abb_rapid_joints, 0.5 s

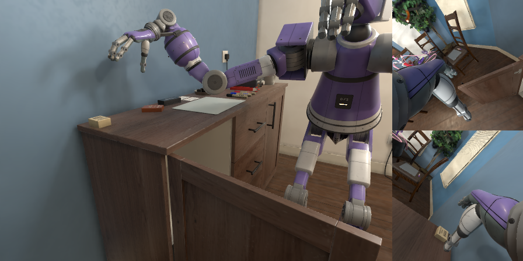R joints 92 47 37 81 33 -101 -40, 511 -626 1003, 37 -18 -91, 93 -1 38, 96, tips 15 -12 123, 21 106 124, 4 106 125, -12 107 122. L joints 154 14 -77 93 81 -101 77, 519 -46 1062, 0 0 -100, -100 0 0, 96, tips 15 12 123, 21 -106 124, 4 -106 125, -13 -107 122. Torso joints 248. Camera 1053 -3 1033, -79 -52 -33, -55 84 -3
T_ROB_R: MoveAbsJ [92.1,47.1,37.5,80.6,33.2,-100.5,-40.5], vmax, fine, tool0;
T_ROB_R: g_MoveTo 96.0;
T_ROB_R: Set_thumb [15.0,-12.1,123.1];
T_ROB_R: Set_index [21.1,105.7,124.2];
T_ROB_R: Set_middle [4.0,106.3,125.3];
T_ROB_R: Set_ring [-12.5,106.7,121.6];
T_ROB_L: MoveAbsJ [154.0,13.7,-77.2,92.7,80.6,-100.8,76.9], vmax, fine, tool0;
T_ROB_L: g_MoveTo 96.0;
T_ROB_L: Set_thumb [15.1,12.0,123.1];
T_ROB_L: Set_index [21.1,-105.7,124.2];
T_ROB_L: Set_middle [4.0,-106.2,125.3];
T_ROB_L: Set_ring [-12.5,-106.9,121.6];
Set_torso [248.3];

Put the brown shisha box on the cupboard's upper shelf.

T_ROB_R: MoveAbsJ [101.4,33.9,49.2,92.1,-4.8,-100.3,-44.0], vmax, fine, tool0;
T_ROB_R: Set_thumb [14.9,-12.0,123.1];
T_ROB_R: Set_index [21.1,105.6,124.3];
T_ROB_R: Set_middle [3.9,106.3,125.3];
T_ROB_R: Set_ring [-12.6,106.7,121.6];
T_ROB_L: MoveAbsJ [153.9,13.8,-77.2,92.8,80.5,-100.7,77.0], vmax, fine, tool0;
Set_torso [249.3];
